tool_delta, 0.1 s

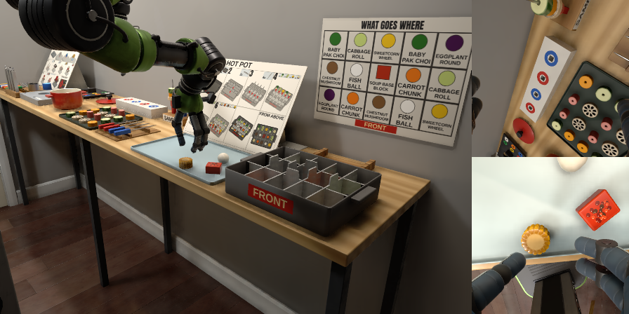R -120 292 895, 0 100 0, 71 0 -71, 47, tips 0 -33 145, 12 31 147, -12 32 146. L -389 117 1383, 17 84 51, -36 54 -76, 126, tips 0 75 145, 12 -74 147, -12 -74 147. Base. Camera 369, 0 35 94, 100 -1 0

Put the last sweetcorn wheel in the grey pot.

R498480511500500498501t500500500i500500500m500500500 L500500500 B500500500
